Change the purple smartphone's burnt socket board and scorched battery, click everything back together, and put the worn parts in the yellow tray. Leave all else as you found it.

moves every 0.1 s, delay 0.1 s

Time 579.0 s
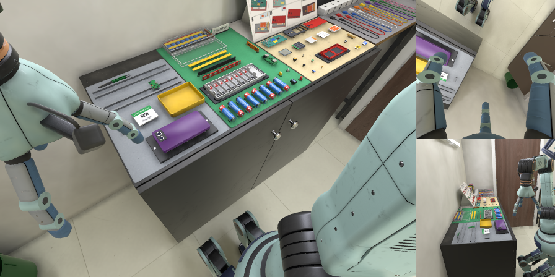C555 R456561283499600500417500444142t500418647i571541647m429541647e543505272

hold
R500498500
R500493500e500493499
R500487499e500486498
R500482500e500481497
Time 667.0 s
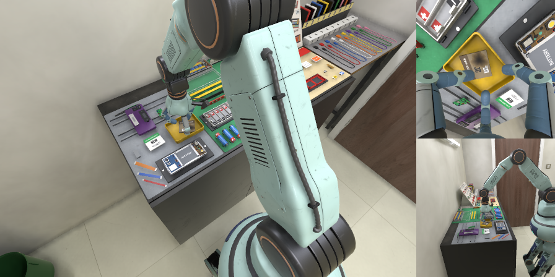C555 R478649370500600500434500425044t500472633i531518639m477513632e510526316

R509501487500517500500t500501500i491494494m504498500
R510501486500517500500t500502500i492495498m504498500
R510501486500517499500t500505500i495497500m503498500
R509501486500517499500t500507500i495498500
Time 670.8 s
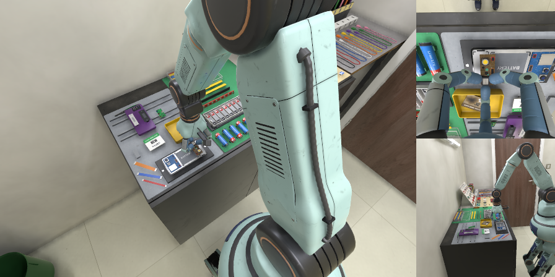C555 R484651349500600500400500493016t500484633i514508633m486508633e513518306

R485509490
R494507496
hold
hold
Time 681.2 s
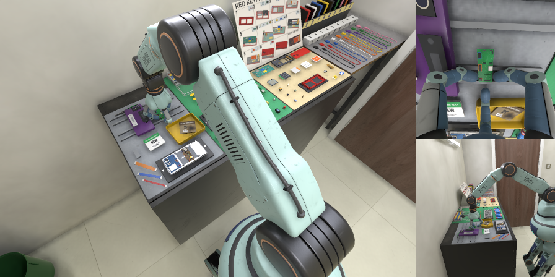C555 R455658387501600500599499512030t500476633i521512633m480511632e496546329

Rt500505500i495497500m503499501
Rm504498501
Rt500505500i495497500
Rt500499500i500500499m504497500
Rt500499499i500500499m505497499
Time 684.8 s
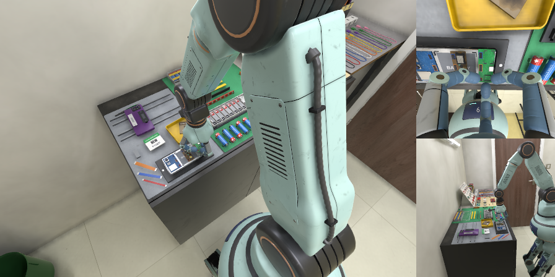C555 R496652343505600495599495511015t500481632i516510632m493505630e517516305

R500500500499500499500
hold
hold
R499502500499500500500
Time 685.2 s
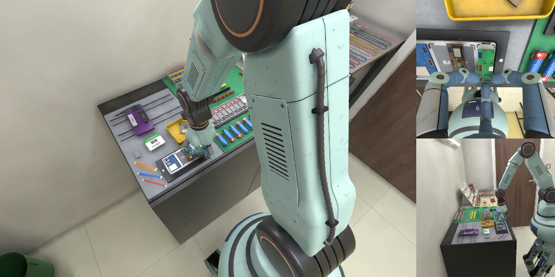C555 R496652342506600494599495511015t500481632i516510632m493505630e516517305

R499505500
R499506500499500499500
R499505500499500499500
R499503501499501499500
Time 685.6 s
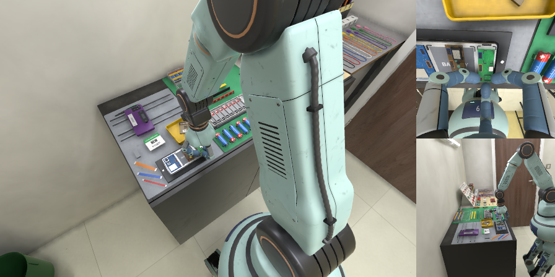C555 R496654342507599493599494511015t500481632i516510632m493505630e515518307

hold
R500503501502500501500
R500504500504500503500
R500503500503500503500
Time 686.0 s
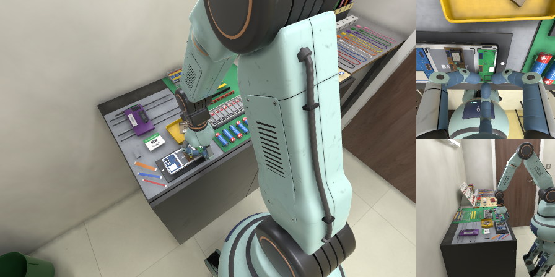C555 R496654343506600494599495510015t500481631i516511632m493505630e515518306

hold
Ri497497498
hold
Ri498498499
Ri499499500
Rt500499500i501500500m499501500
Rt500496500i503502500m497502500
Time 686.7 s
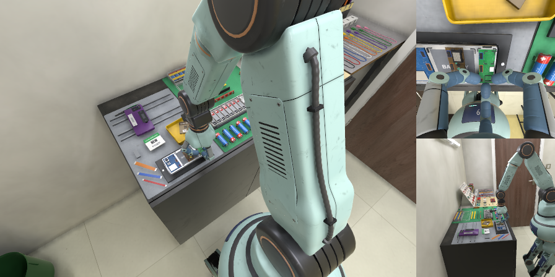C555 R496654343504600496599497510015t500482631i516511632m493504630e516517306

Rt500495500i505502500m495503500
Rt500495501m496502501
hold
Rt500496502i502501501
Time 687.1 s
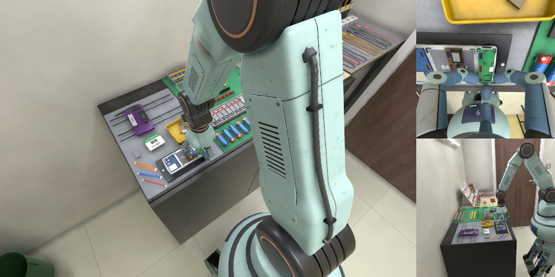C555 R496655343504600496599497510023t500478630i520512631m489507630e515518306

Rt500499501i502501501
Ri502502502
hold
hold
R500499500
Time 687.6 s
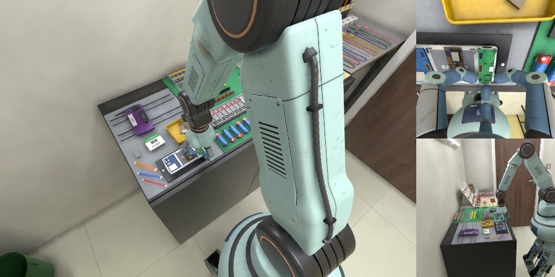C555 R496655343504600496599497510024t500477631i520513631m489507630e516517306

R500495500
R500493500t500501501i501500501m496502501
R500493500500498500500t500497501i502500500m489506501
R500496501500487500500m489506502
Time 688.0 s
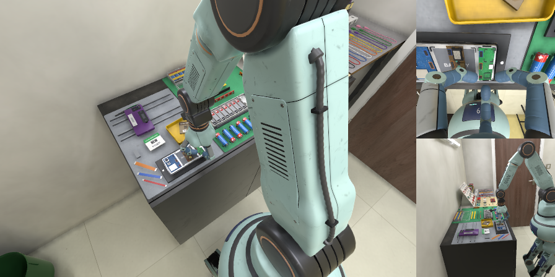C555 R496652343504600496599497511029t500476632i522514633m485509631e517516304

R499498502500476501500
R499500503499471502500
R499500503499470502500
R499500503499470501500i500499500
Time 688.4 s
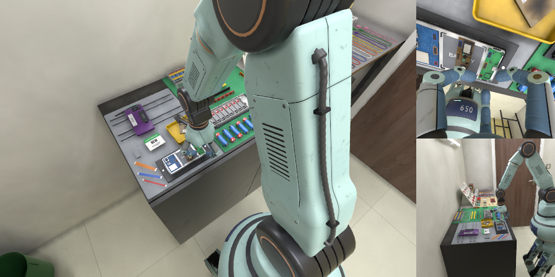C555 R495652344503600497584499554037t500473632i523514633m477513633e517516304

R499500503499470501500
R499500503499470502500
R499500503500470502500
R499500503500470502500
